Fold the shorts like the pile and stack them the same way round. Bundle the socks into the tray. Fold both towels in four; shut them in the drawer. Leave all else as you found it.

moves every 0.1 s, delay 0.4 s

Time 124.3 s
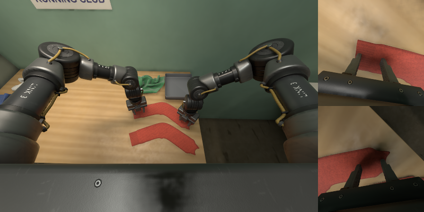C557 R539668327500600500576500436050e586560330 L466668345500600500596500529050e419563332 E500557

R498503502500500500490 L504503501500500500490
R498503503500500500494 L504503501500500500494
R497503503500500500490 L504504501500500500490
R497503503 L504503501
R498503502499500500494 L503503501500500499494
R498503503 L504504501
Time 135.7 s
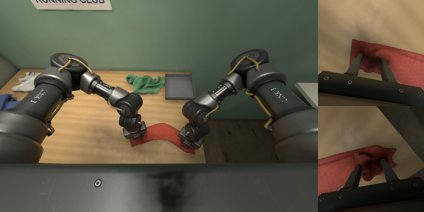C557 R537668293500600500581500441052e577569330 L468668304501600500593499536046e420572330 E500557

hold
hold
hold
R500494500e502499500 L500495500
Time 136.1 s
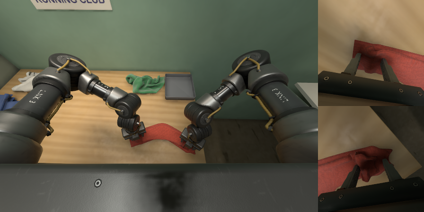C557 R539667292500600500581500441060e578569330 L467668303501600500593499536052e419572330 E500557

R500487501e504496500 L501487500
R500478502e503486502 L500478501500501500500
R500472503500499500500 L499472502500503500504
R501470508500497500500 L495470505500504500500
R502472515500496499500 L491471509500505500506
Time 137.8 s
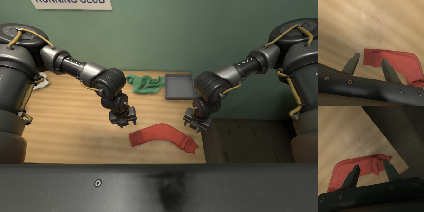C557 R541644307500600500585500447060e590547329 L459645312501600500597499523059e406550329 E500557

R460505504500490500506e457501507 L481494508500499500500
R458506504500488500500e456502506 L477492509500498500500e476487490
R461507504500488500500 L476491509500498500500e472489488
R466508504500488500500 L476490510500498500500e473488487
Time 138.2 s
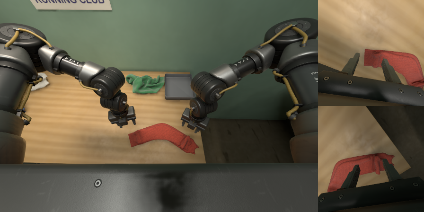C557 R535645308500600500587500451063e582548331 L456644313500600500597500524059e402549328 E500557

R471511502500488500504 L475493508500498500500
R475511502500489501500 L473492510
R479512502500490501500 L471492509500498500500
R482515502500492500500 L470492509500497501500
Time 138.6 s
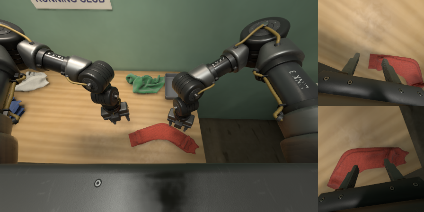C557 R520647310500600500594500466066e566550333 L448640317501600500596499526059e392545323 E500557

R485517502501494500500 L469492509500496501500
R488521501501495500500 L467493510500496500500
R490523501500495500500 L466493509500497500500
R493521500500496500500 L471494507500498500500
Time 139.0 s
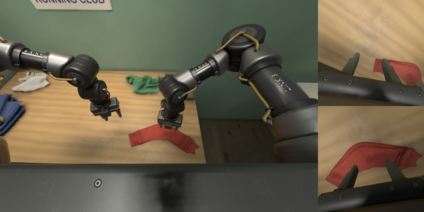C557 R510652311500600499598500481070e557554333 L436637321501600500596499529059e380541316 E500557

R496515500500497501500 L479496505500498500500
R500509500 L489498504
hold
hold
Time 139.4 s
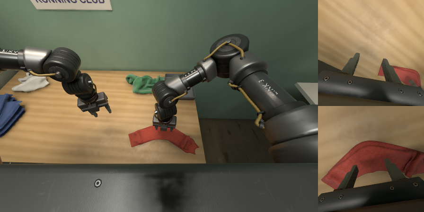C557 R505660311501600499599499488070e552561332 L423633324501600500594500533059e369540307 E500557

hold
L500501499
R499503500
R500507499
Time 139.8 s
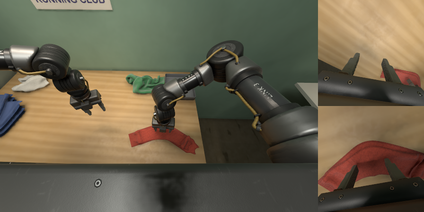C557 R504663311500600499599500490070e553563332 L419632326501600500594499535059e367540305 E500557

R500511499
R500512499
R500510499 L500501500
R500506500
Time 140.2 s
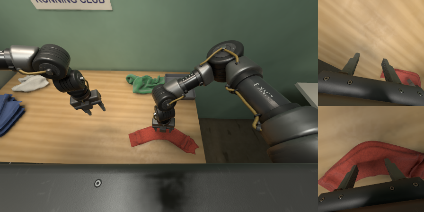C557 R504664312500600499599500490070e553563332 L419632326501600500594499535059e367540305 E500557

R500504500
R500504500
R500504499
R500504499
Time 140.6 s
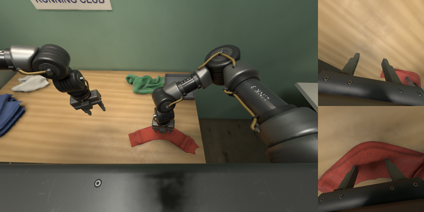C557 R504668311500600499599500490070e552566331 L419632326501600500594499535059e367540305 E500557

R500504500500500500492
hold
hold
R500503499
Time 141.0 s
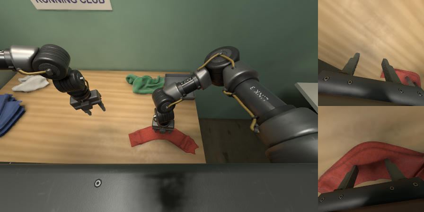C557 R504668311500600500599500490070e552567331 L419632326501600500594499535059e367540305 E500557

R500503499500500500493
hold
R501504500
hold
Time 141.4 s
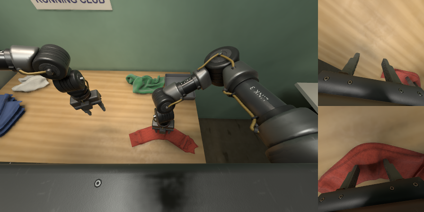C557 R504668311500600500599500490063e552567331 L419632326501600500594499535059e367540305 E500557

R501503500500500500494
hold
R500504500
hold
R500504500500500500493
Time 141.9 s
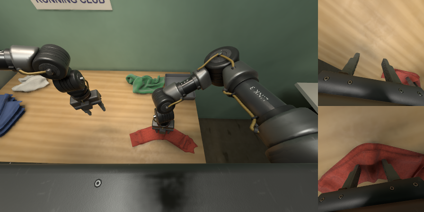C557 R504668311500600500599500490050e552567331 L419632326501600500594499535059e367540305 E500557

hold
hold
R501503500
R501503500500500500493
R501504500
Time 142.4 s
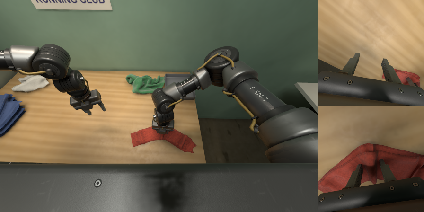C557 R504668311500600500599500490044e552567331 L419632326501600500594499535059e367540305 E500557

hold
hold
R500504499500500500493
hold
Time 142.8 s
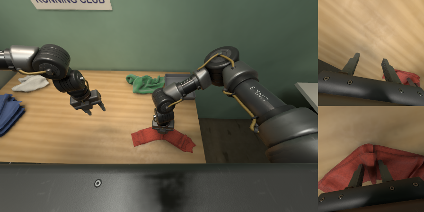C557 R504668311500600500599500490037e552567331 L419632326501600500594499535059e367540305 E500557

hold
hold
R500503500499500500494
hold
R501504500
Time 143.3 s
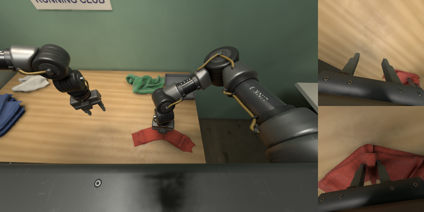C557 R504668311500600500599500490031e552567331 L419632326501600500594499535059e367540305 E500557

hold
R501504499500500500493
hold
hold
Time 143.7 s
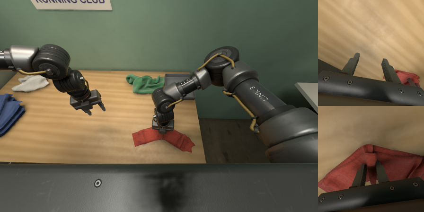C557 R504668311500600500599500490025e552567331 L419632326501600500594499535059e367540305 E500557

hold
R500503500500500500492
hold
R500504500
hold
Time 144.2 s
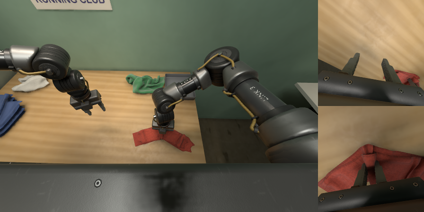C557 R504668311500600500599500490019e552567331 L419632326501600500594499535059e367540305 E500557

R501504500500500500495
hold
hold
hold
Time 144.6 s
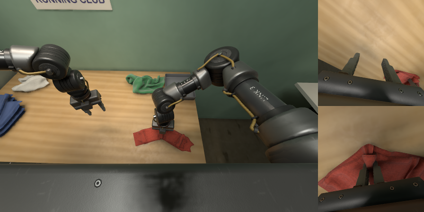C557 R504668311500600500599500490012e552567331 L419632326501600500594499535059e367540305 E500557

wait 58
R501497500
R501490500
R500481500
R499474501
R500470501500499499500
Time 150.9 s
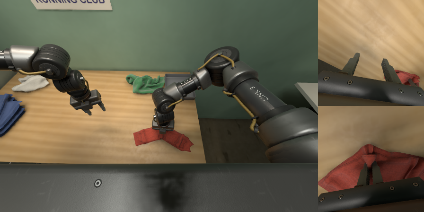C557 R504668311500600500599500490009e552567331 L419632326501600500594499535059e367540305 E500557

R500471501
R500472502
R499472502
R499473503499499500500
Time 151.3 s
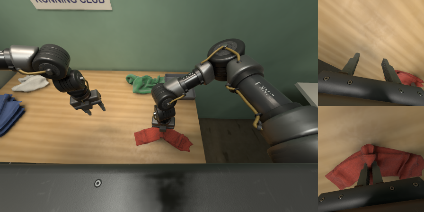C557 R504658312500600500600500490009e553559332 L419632326501600500594499535059e367540305 E500557

R499474503
R499474504500499501500e505476499
R498473505500499501500e506474498 Le501496501
R497473508500499502500
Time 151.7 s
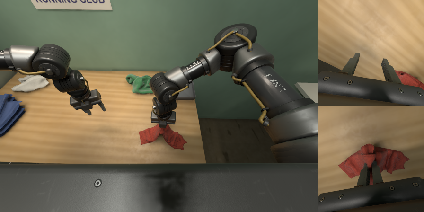C557 R504646312500600500600500491009e554549332 L419632326501600500594499535059e367540305 E500557

R495473510500498503500
R493473513500498504500
R491474515500498503500
R490478517500498503500
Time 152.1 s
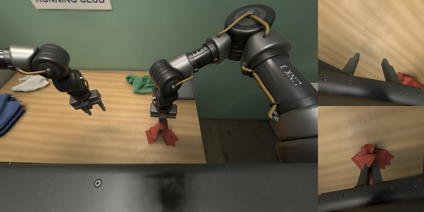C557 R503634315499600500600501493009e556539332 L419632326501600500594499535059e367539305 E500557

R488482517500498504500
R487487518500499505500
R485489519500500506500
R483492520500500507500
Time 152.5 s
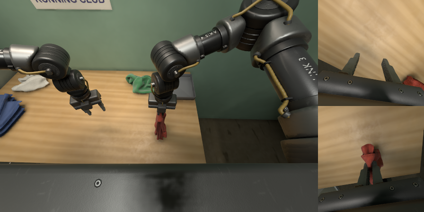C557 R499623321494600500600506496009e559532331 L419632326501600500594499535059e367539305 E500557

R481493520500500507500
R483496517501500506500
R487498513501500504500
R492500507
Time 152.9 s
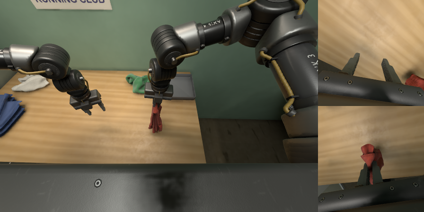C557 R493618328486599500599514497009e561531331 L419632326501600500594499535059e367539305 E500557

R497501502500500502500
hold
R501501500
hold
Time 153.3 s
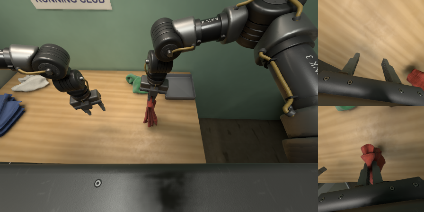C557 R488617334481598500598519497009e560532331 L419632326501600500594499535059e367539305 E500557

hold
R502504499500500501500
R505507499500500502500
R508511499500500504500
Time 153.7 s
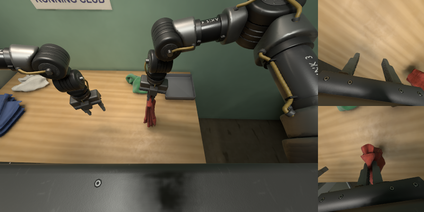C557 R488617334479598500598521497009e561532331 L419632326501600500594499535059e367539305 E500557

R510513500501500505500e521511502
R512515499501500506500e523512501
R513515499501500506500
R513515499500500506500
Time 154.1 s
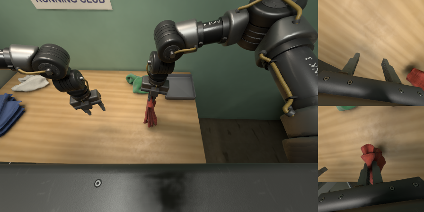C557 R490619334477597500597523497009e564535331 L419632326501600500594499535059e367539305 E500557

R513514499500500505500
R513513500500500504500
R514513500500500504500
R514513500500500504500
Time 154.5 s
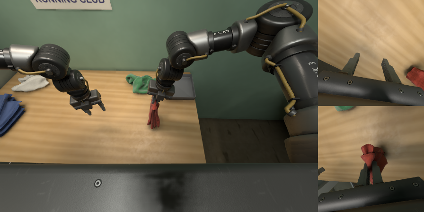C557 R494625333469595501595531497009e574540332 L419632326501600500594499535059e367539305 E500557

R514513499500500504500
R514512499500500504500
R515512499500500505500
R515512500500500505500
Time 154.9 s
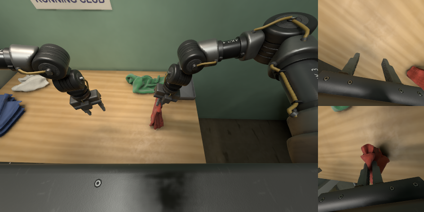C557 R500630333464593501593536497009e583546331 L419632326501600500594499535059e367539305 E500557

R515513499500500504500
R515513499500500504500
R515512499500500504500
R515512500500500504500
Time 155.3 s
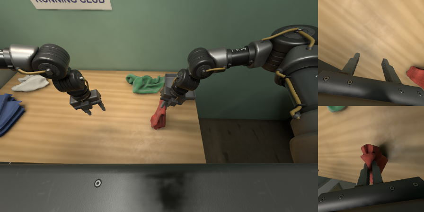C557 R506635333458591501591542497009e593552328 L419632326501600500594499535059e367539305 E500557

R515512500500500504500
R515513500500500505500
R514512500501500505500
R514513499501500504500
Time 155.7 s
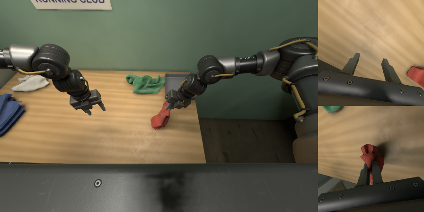C557 R512639333454589501589546497009e602557325 L419632326501600500594499535059e367539305 E500557

R514513499500500504500
R514513500500500504500e518508488
R514513500500500504500
R514512499500500504500
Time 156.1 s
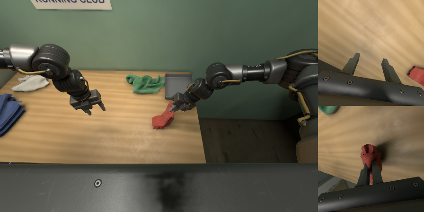C557 R517644333448586502586552498009e610563320 L419632326501600500594499535059e367539305 E500557

R514513499500501505500
R514513500500501505500
R514513500500500504500
R514512499500500504500
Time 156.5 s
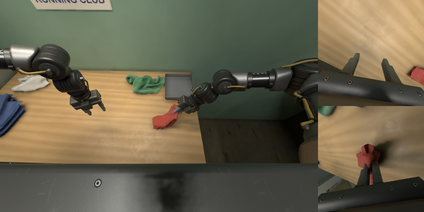C557 R523649333444583502583556498009e617567315 L419632326501600500594499535059e367539305 E500557

R514513499500500504500
R514513500500500504500
R514513500501500504500
R514513500501500504500
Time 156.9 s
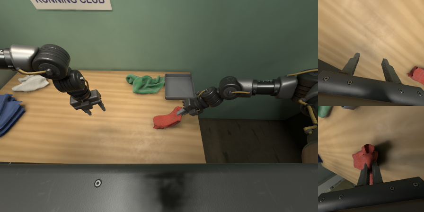C557 R529654332439579502579561497008e623571309 L419632326501600500594499535059e367539305 E500557

R513513499500500504500
R511511499500500504500
R507508499
R504505500
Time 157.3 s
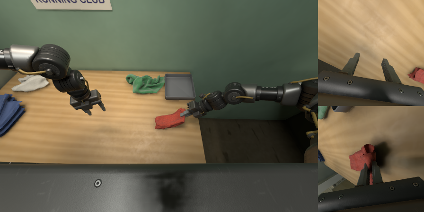C557 R534659332435576502576565498008e627575304 L419632326501600500594499535059e367539305 E500557

hold
R500501500
hold
hold
